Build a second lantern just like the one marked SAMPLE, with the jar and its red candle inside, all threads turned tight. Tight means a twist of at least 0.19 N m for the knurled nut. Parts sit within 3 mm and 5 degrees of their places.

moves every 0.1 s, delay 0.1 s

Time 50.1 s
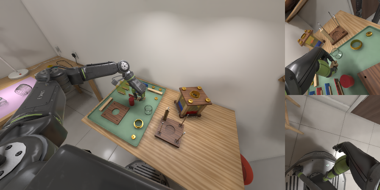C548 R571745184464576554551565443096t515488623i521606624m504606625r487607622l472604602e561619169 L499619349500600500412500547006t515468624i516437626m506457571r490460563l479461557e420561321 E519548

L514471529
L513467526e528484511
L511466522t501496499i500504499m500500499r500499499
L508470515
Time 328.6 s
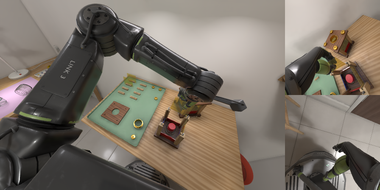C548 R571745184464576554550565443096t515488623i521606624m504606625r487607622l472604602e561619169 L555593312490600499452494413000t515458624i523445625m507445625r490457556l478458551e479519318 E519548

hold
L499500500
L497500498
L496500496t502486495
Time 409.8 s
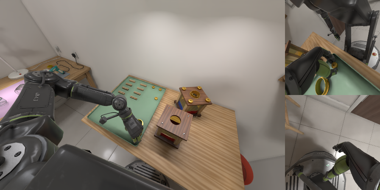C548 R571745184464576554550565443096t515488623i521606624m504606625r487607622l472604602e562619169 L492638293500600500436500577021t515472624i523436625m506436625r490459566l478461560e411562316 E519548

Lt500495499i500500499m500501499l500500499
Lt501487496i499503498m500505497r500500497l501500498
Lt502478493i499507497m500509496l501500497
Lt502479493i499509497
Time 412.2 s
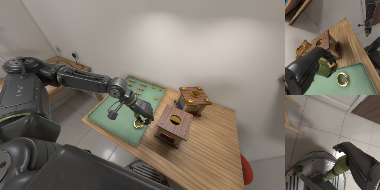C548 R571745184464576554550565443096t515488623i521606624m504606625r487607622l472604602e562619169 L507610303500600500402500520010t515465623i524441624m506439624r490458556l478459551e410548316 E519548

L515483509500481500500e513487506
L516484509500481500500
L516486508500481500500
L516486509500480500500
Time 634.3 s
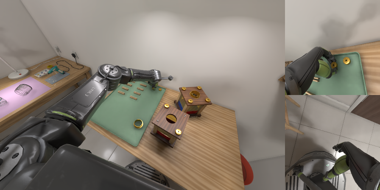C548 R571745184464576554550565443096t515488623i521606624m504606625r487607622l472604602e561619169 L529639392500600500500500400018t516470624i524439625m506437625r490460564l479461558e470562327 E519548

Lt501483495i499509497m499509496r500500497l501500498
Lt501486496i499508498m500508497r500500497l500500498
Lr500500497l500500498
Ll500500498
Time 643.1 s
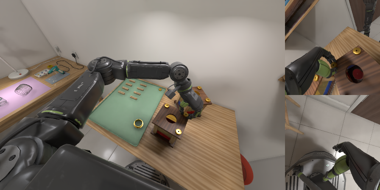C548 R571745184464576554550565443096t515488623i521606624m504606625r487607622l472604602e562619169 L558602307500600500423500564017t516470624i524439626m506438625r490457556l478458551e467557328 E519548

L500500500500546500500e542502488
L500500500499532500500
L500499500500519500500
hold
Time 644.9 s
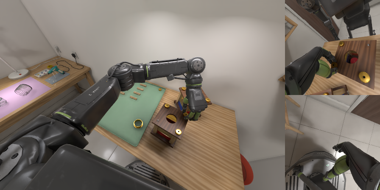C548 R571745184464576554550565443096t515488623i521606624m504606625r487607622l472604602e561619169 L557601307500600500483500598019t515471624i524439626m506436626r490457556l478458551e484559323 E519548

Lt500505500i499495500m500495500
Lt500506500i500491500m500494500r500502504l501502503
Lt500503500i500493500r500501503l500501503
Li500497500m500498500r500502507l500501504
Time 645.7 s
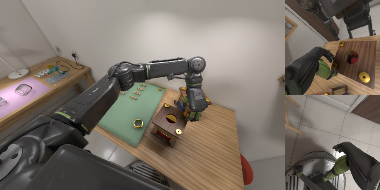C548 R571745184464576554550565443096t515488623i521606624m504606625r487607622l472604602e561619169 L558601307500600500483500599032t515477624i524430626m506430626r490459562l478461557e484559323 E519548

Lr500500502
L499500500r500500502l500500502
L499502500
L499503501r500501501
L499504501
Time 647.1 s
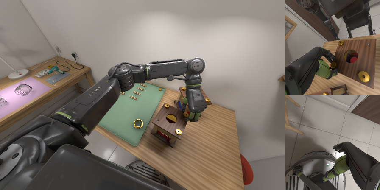C548 R571745184464576554550565443096t515488623i521606624m504606625r487607622l472604602e561619169 L558602307500600500483500599030t515476624i524430626m506431625r490460566l479461560e484560323 E519548

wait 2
L499499500500488500500
L499499499500475500500e476498509
L498499499500463500500
L498499500500456500500
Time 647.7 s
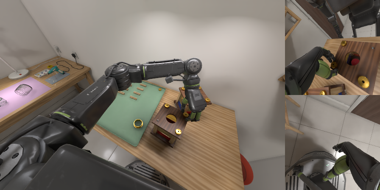C548 R571745184464576554550565443096t515488623i521606624m504606625r487607622l472604602e561619169 L558602307500600500465500594031t515476624i524430626m506430625r490460566l479461560e479559325 E519548

L498499500500453500500
L499499499500453499500e468481506
L499499499500457499500
L499499499500461499500
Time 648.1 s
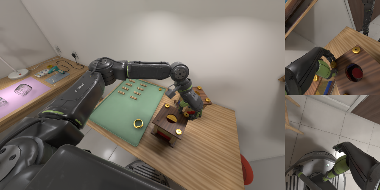C548 R571745184464576554550565443096t515488623i521606624m504606625r487607622l472604602e561619169 L558602307499600501414499551031t515476624i524430626m506430625r490460566l479461560e464555329 E519548

L499499499499463500500
L499499499499462500500e500489500
L500499500500461500500
L501499500500458500500
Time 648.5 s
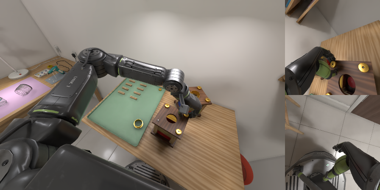C548 R571745184464576554550565443096t515488623i521606624m504606625r487607622l472604602e561619169 L557602307499600500400499496031t515476624i524430626m506430625r490460566l479461560e461547329 E519548

L500499500500454500500
L500499500500451500500
L501499500501451500500e542495490
L500500500501451501500
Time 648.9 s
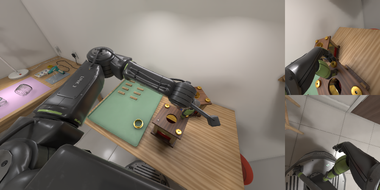C548 R571746184464576554550565443096t515488623i521606624m504606625r487607622l472604602e561619170 L558602306500600499424500434031t515476624i524430626m506430625r490460566l479461560e471546327 E519548

L500500501500452501500
L499500500500463501500e533502486
L498500500500478501500
L498499501500489501500
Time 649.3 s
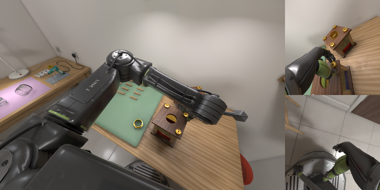C548 R571746184464576554550565443096t515488623i521606624m504606625r487607622l472604602e561619170 L558602306501600500481500402031t515476624i524430626m506430625r490460566l479461560e487546322 E519548

L499499500
hold
hold
hold
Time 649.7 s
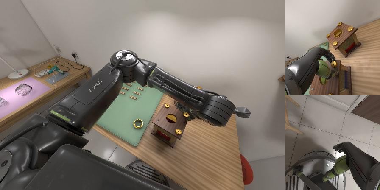C548 R571745184464576554550565443096t515488623i521606624m504606625r487607622l472604602e561619169 L558602306500600500491500400031t515476624i524430626m506430625r490460566l479461560e490546320 E519548

hold
L500500501
Lt500495500i500506500m500504500
hold
L499499501t500495500i500506500m500504500
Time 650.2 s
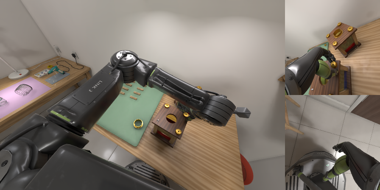C548 R571745184464576554550565443096t515488623i521606624m504606625r487607622l472604602e561619169 L558602307500600500491500400026t515474624i524433626m506432625r490460566l479461560e490546320 E519548

Lt500497500m500504501
Lt500497499i500503499m500501500
Lt501488497i499507498m500504498r500499498l501499498
L499499500500502500500t501482494i498510497m500507496r500500497
L499499500500511500500t501484495i499508497m500506497r500500497l501500497
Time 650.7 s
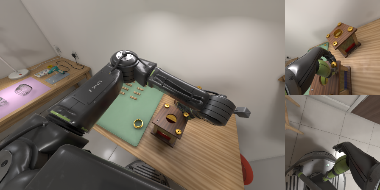C548 R571745184464576554550565443096t515488623i521606624m504606625r487607622l472604602e561619169 L558602307500600500491500400019t516470624i524437626m506435625r490460565l479461559e490546320 E519548

L499499500500523500500i499510497m500507498r500500497l501500497
L499499501500535499500m500506498r500500497
L498499501499543499500r500500497l500500498e462497514
L498499500499545500500t502484495m500506498r500500497l500500498
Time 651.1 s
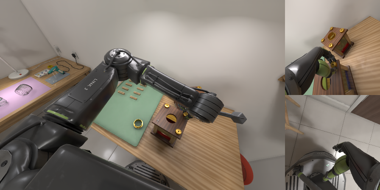C548 R571746184464576554550565443096t515488623i521606624m504606625r487607622l472604602e561619169 L558602307500600500459500409017t515469624i524438625m506436625r490460562l479461556e482545324 E519548

L498499500500546500500
L498499500500546499500t501483495i498510497m500507498r500499497l500499498e464503507
L498499500499546499500t501484495l500499498
L498499500499542500500t501485495i498509497e481498502
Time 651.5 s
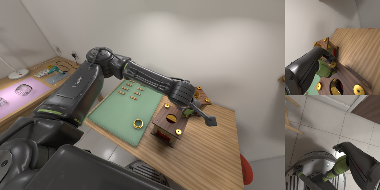C548 R571746184464576554550565443096t515488623i521606624m504606625r487607622l472604602e561619170 L558602307499600501410500456017t516469624i524437625m506436625r490460559l479460553e466546328 E519548

L499499500499539499500t501487496m500506497r499499499l500499499
L499499500499537499500t501489497i498508498m500505498l500499499
L499499500499537500500t501489497r500499499
L499499500500538500500r500499499e510531500
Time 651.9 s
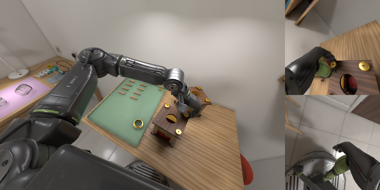C548 R571746184464576554550565443096t515488623i521606624m504606625r487607622l472604602e561619169 L558602307500600500401500515017t515469624i524437625m506436625r490459557l478459552e461547329 E519548

L499499501500542500500i499507498r500498499
L499499501500545500500t501490497m500504499
L499499500500546499500
L499499500500544499500t501493498i499505498m500503499
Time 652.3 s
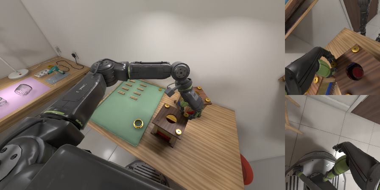C548 R571746184464576554550565443096t515488623i521606624m504606625r487607622l472604602e561619169 L558602307499600500428499570018t515469624i524437626m506436625r490457556l478459551e469559328 E519548

L499499500500534500500t500497500i500502500m500501500
L499499500500520500500t500501500i500499500m500499500r500501500e519496494
L498499500500509500500t500502500i500496500m500496500
L498499500501501500500t500504500i500494500m500494500
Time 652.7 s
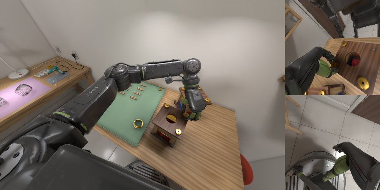C548 R571746184464576554550565443096t515488623i521606624m504606625r487607622l472604602e561619169 L558602307500600499470501596020t516471625i524437626m506436625r490457556l478459551e481560324 E519548

L499499500501489500500t499505500i500493500m500493500r500500503l500501501
L499499500500476500500i500496500m500498500r500501504l500502505
L498500500500464500500r500502507l500501504
L498500500500457500500l500501503e464492509
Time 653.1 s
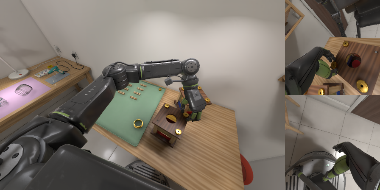C548 R571746184464576554550565443096t515488623i521606624m504606625r487607622l472604602e561619170 L558602307500600500456500590031t515476625i524430626m506429625r490458558l478460553e476560326 E519548

L499499500500455500500r500500504l501500502
L499498499500456500500r500500502
L500499499500459499500r500500502l501500502
L500499499500461499500r500500502l500500502
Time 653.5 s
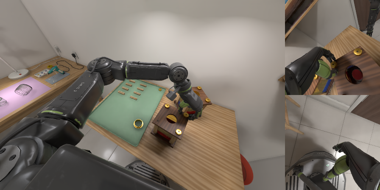C548 R571746184464576554550565443096t515488623i521606624m504606625r487607622l472604602e561619169 L558602307499600500411499545031t515476624i524430626m506430625r490459564l479460557e464555329 E519548

L499499499500462500500
L499499500500462500500r500500501l500500502e504491499
L500499500500460500500
L500499500500458500500
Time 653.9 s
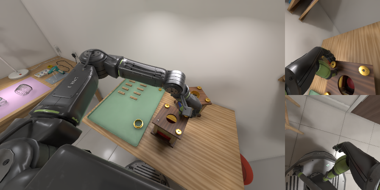C548 R571746184464576554550565443096t515488623i521606624m504606625r487607622l472604602e561619170 L558602307500600500401500489031t515476624i524430626m506430625r490459566l479460559e462548329 E519548

L501499500500454500500
L501500501500453500500e537495492
L501499501500453500500
L500499501500453501500
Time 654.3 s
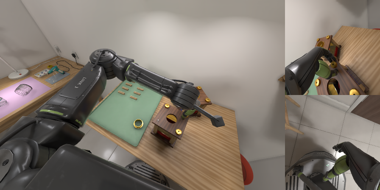C548 R571745184464576554550565443096t515488623i521606624m504606625r487607622l472604602e561619169 L558602307500600499428500430031t515476624i524430626m506430625r490460566l479461560e473547327 E519548

L500500500500456501500t500495500i500506500m500504500
L499499500501467501500e531501487
L498500500500480501500t500495500i500507500m500504500
L498500501500490501500t500499500i499502500m500500501
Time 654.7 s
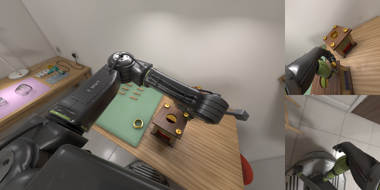C548 R571746184464576554550565443096t515488623i521606624m504606625r487607622l472604602e561619170 L558602307501600500482500402025t515473625i524434626m506433625r490460566l479461560e488547322 E519548

Lt501490497i499506498m500504498r500500499l500500499
Lt502480493i498510496m500509496r500500497l500500497
L499500500500502500500t502480493m500509496l501500497
L499499500500512500500t501483494r500500497
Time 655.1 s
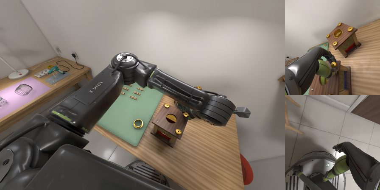C548 R571746184464576554550565443096t515488623i521606624m504606625r487607622l472604602e561619170 L558602307500600500491500400018t515469624i524437625m506436624r490460565l478460559e490548320 E519548

L499499501500524500500t501482494i499510497r500500497l501499498
L498499501499535500500m499508497l500500498
L498499501499542500500r500500497l500500498e463496513
L498499500500546499500t502481493m499509497r500500497l500500498
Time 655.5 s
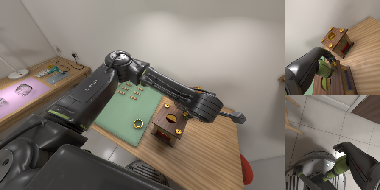C548 R571746185464576554550565443096t515488623i521606624m504606625r487607622l472604602e561619170 L558602307500600500459500409017t515469624i524438625m506436624r490460561l479460555e482547324 E519548

L498499500500547499500t502479493i498511496m500509497l500499498
L498499501499547500500t502477492i497513496m500510497r500499497l500499498e464503507
L499499501499546500500t501478492l500499498
L499499500499542499500t501480493i498512496e479497503
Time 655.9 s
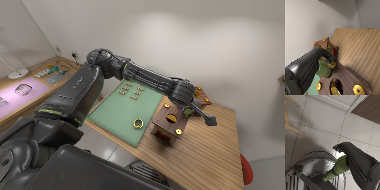C548 R571745184464576554550565443096t515488623i521606624m504606625r487607622l472604602e561619169 L558602307499600500410499456016t516468624i524437625m506436624r490459558l479459553e466547328 E519548

L498499501499539499500t501482494i498511496m500508497r499499499l500499499
L499499501499538499500t500484495i499510497m500507497
L499499501499537499500t500487496i498508498r499499499
L499499500500538500500t500487496m500506498r500499499
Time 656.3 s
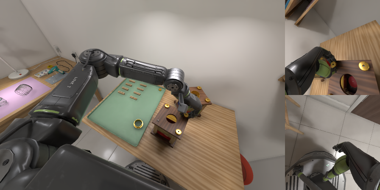C548 R571746184464576554550565443096t515488623i521606624m504606625r487607622l472604602e561619170 L558602307499600500401499515017t516469624i524437625m506436625r490458557l478458551e461549329 E519548

L499499500500542500500t500488496m500505498
L499499501499545500500t500489497
L499499501499546499500r500499500
L499499500500544499500t500492498i500506498m500504499
